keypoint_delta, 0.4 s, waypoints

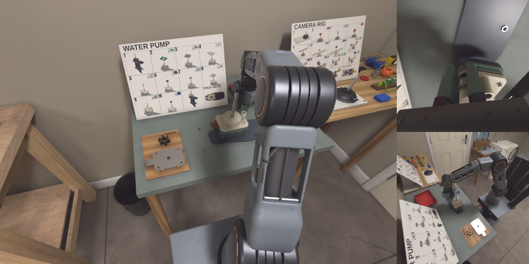R 168 493 555, -3 100 -2, 63 0 -78, 15. Base. Head -14 49. Camera 590, 0 75 66, 100 0 0

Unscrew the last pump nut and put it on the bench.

R503500496517500491484500507 B500500500
